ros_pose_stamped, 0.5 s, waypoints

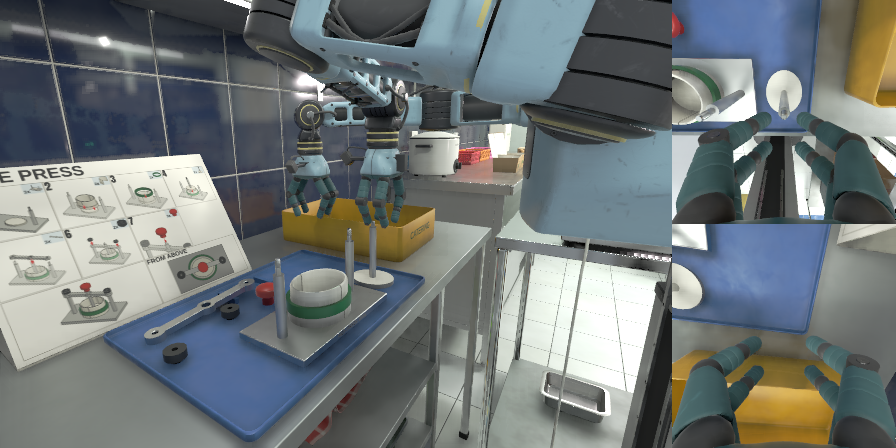R 583 -149 125, 0 0 -100, 100 6 0, 45, tips 19 -31 131, 19 31 131, -19 31 131, -19 -31 131. L 372 -82 145, 0 0 -100, -8 -100 0, 25, tips 19 21 131, 19 -21 131, -19 -21 131, -19 21 131. Base. Camera 102 542 310, 50 -83 -25, -86 -51 -2
right_pose: {position: {x: 0.5831, y: -0.1493, z: 0.1252}, orientation: {x: -0.686, y: -0.728, z: 0.001, w: 0.002}}
right_gripper: {position: 0.0453}
right_thumb: {thumb_x: 0.0186, thumb_y: -0.0308, thumb_z: 0.1312}
right_index: {index_x: 0.0186, index_y: 0.0307, index_z: 0.1314}
right_middle: {middle_x: -0.0186, middle_y: 0.0312, middle_z: 0.1310}
right_ring: {ring_x: -0.0186, ring_y: -0.0312, ring_z: 0.1310}
left_pose: {position: {x: 0.3720, y: -0.0819, z: 0.1449}, orientation: {x: -0.999, y: 0.040, z: -0.001, w: 0.000}}
left_gripper: {position: 0.0253}
left_thumb: {thumb_x: 0.0189, thumb_y: 0.0207, thumb_z: 0.1308}
left_index: {index_x: 0.0186, index_y: -0.0208, index_z: 0.1308}
left_middle: {middle_x: -0.0186, middle_y: -0.0213, middle_z: 0.1309}
left_ring: {ring_x: -0.0186, ring_y: 0.0207, ring_z: 0.1308}
base: {forward: 0.0000, left: 0.0000, turn_left: 0.000}

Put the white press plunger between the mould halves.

right_pose: {position: {x: 0.5832, y: -0.1493, z: 0.1251}, orientation: {x: -0.686, y: -0.727, z: 0.002, w: 0.002}}
right_gripper: {position: 0.0460}
right_thumb: {thumb_x: 0.0186, thumb_y: -0.0319, thumb_z: 0.1311}
right_index: {index_x: 0.0186, index_y: 0.0314, index_z: 0.1315}
right_middle: {middle_x: -0.0186, middle_y: 0.0322, middle_z: 0.1312}
right_ring: {ring_x: -0.0186, ring_y: -0.0325, ring_z: 0.1312}
left_pose: {position: {x: 0.3715, y: -0.0814, z: 0.1117}, orientation: {x: -0.999, y: 0.038, z: -0.001, w: 0.002}}
left_gripper: {position: 0.0121}
left_thumb: {thumb_x: 0.0189, thumb_y: 0.0134, thumb_z: 0.1308}
left_index: {index_x: 0.0186, index_y: -0.0139, index_z: 0.1308}
left_middle: {middle_x: -0.0186, middle_y: -0.0128, middle_z: 0.1309}
left_ring: {ring_x: -0.0186, ring_y: 0.0138, ring_z: 0.1308}
base: {forward: -0.0002, left: 0.0000, turn_left: 0.000}
